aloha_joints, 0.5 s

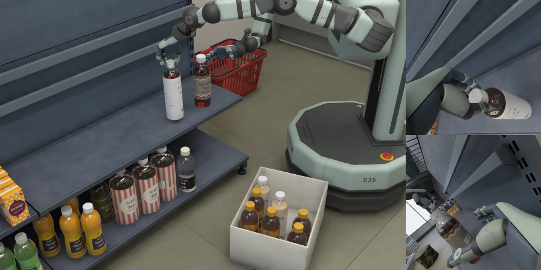R joints 89 39 24 96 -67 13 -7, 543 -113 536, 22 98 -1, 98 -22 0, 81, tips 13 -11 103, 17 89 104, 4 89 105, -10 90 102. L joints 116 -7 -7 42 -21 -35 6, 723 105 630, 0 1 -100, -95 32 1, 24, tips 12 -19 105, 19 -55 106, 3 -56 106, -10 -49 102. Torso joints 329. Camera 599 1616 1350, 1 -83 -56, -100 1 -3
[2.022, -0.125, -0.129, 0.729, -0.359, -0.612, 0.100, 0.29, 0.012, -0.019, 0.105, 0.019, -0.055, 0.106, 0.003, -0.056, 0.106, -0.010, -0.049, 0.102, 1.559, 0.678, 0.419, 1.683, -1.176, 0.234, -0.121, 1.00, 0.013, -0.011, 0.103, 0.017, 0.089, 0.104, 0.004, 0.089, 0.105, -0.010, 0.090, 0.102, 0.329]

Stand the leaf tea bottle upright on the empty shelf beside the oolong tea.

[2.020, -0.126, -0.131, 0.728, -0.358, -0.608, 0.098, 0.11, 0.014, -0.044, 0.096, 0.017, -0.038, 0.100, 0.004, -0.045, 0.101, -0.010, -0.049, 0.102, 1.558, 0.679, 0.419, 1.683, -1.177, 0.234, -0.122, 1.00, 0.013, -0.011, 0.103, 0.017, 0.090, 0.104, 0.004, 0.089, 0.105, -0.010, 0.090, 0.102, 0.329]
